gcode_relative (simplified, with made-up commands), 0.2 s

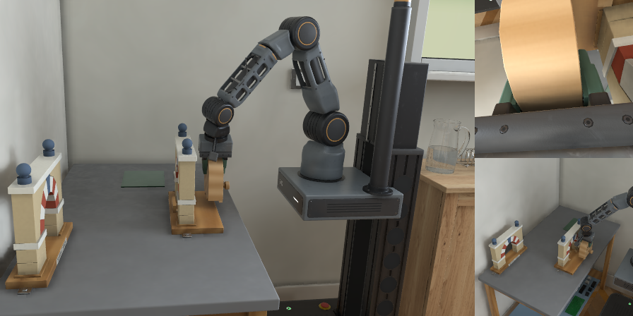R 429 54 128, 0 -25 -97, 100 0 0, 44. Base. Camera 604 1374 510, -18 -95 -25, -98 17 5

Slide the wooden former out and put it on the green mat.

G91 G1 X-7.1 Y-44.8 Z10.4 A0.0 B0.0 C0.0 S33.9
